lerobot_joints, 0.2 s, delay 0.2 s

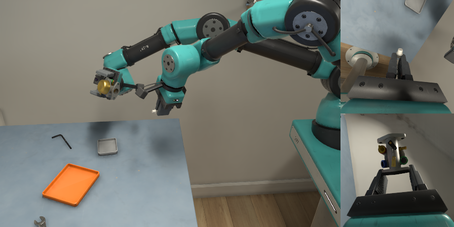R joints 10 64 51 101 88 -43, 825 -163 239, 28 83 48, -33 -38 86, 54. L joints -35 47 97 -31 34 -103, 635 -107 173, 25 -16 -96, 30 -93 23, 7. Camera 675 836 813, -6 -82 -57, -100 6 1
{"right_j1.pos": 10.4, "right_j2.pos": 64.3, "right_j3.pos": 50.8, "right_j4.pos": 100.9, "right_j5.pos": 88.5, "right_j6.pos": -43.4, "right_grip.pos": 57, "left_j1.pos": -34.6, "left_j2.pos": 46.6, "left_j3.pos": 97.4, "left_j4.pos": -31.1, "left_j5.pos": 33.7, "left_j6.pos": -103.1, "left_grip.pos": 7}

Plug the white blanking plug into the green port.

{"right_j1.pos": 10.4, "right_j2.pos": 64.3, "right_j3.pos": 50.9, "right_j4.pos": 101.0, "right_j5.pos": 88.5, "right_j6.pos": -43.3, "right_grip.pos": 47, "left_j1.pos": -36.3, "left_j2.pos": 46.2, "left_j3.pos": 95.2, "left_j4.pos": -57.5, "left_j5.pos": 27.7, "left_j6.pos": -77.2, "left_grip.pos": 0}
